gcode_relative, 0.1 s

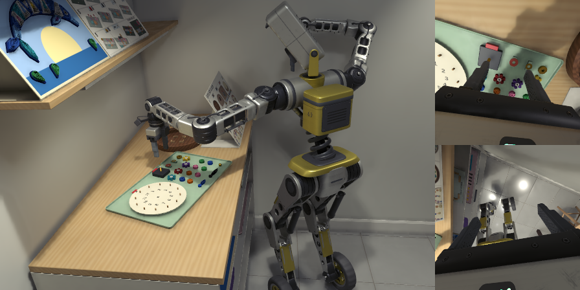R 359 -184 302, 0 0 -100, 0 -100 0, 110. L 250 620 96, 0 -1 -100, 67 -74 1, 68. Base. Camera -1215 955 823, 83 -34 -44, -41 -91 -7

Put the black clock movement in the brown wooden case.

T2 G91 G1 X-10.8 Y6.7 Z-4.1 A0.0 B0.3 C-1.2 S67.6
